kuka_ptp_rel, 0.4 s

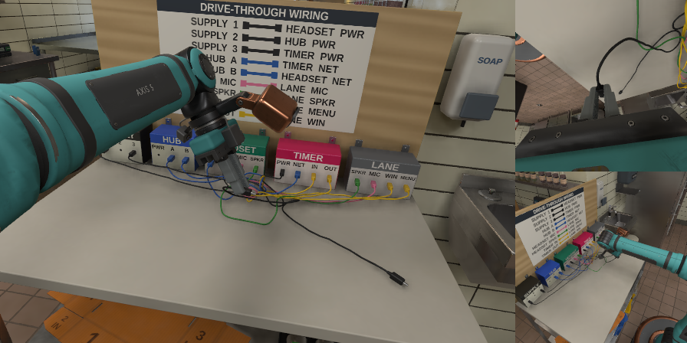R joints 19 -4 96 -30 93 100, 528 -280 170, -24 -44 -86, 87 -49 1, 12. Base. Camera -28 -227 490, 88 -14 -46, -12 -99 6

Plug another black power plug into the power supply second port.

PTP_REL {A1 -9.63, A2 0.64, A3 -0.29, A4 -0.32, A5 -6.41, A6 -10.66}
GRIP(0.0)
